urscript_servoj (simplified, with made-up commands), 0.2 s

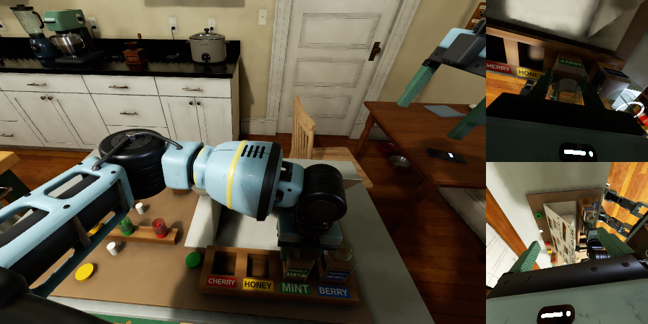R joints 135 29 -94 59 -61 104 -74, 570 -209 415, -9 24 -97, -94 -33 1, 110. L joints 104 7 -93 97 84 -87 100, 407 -42 127, -1 0 -100, 18 -98 0, 54. Torso joints 456. Base. Head 15 40. Camera 165 22 582, 74 20 -64, 26 -97 0
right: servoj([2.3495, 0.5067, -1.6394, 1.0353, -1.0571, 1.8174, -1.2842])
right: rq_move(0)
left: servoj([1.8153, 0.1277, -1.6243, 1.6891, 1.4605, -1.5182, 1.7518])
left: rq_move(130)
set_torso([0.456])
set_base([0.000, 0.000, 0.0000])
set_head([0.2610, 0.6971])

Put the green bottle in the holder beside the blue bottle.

left: servoj([1.8131, 0.1335, -1.6223, 1.6956, 1.4565, -1.5117, 1.7524])
left: rq_move(105)
set_base([0.000, 0.000, 0.0001])
set_head([0.2586, 0.6974])
